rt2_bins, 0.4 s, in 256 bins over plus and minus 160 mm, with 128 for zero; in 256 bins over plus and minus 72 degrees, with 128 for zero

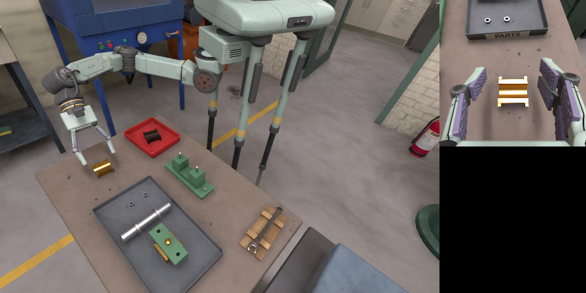R 723 206 80, -13 71 -70, 99 17 -1, 72. Base. Camera 687 808 620, -42 -60 -69, -86 50 8

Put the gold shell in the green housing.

0 128 129 116 128 128 128 102 128 128 128
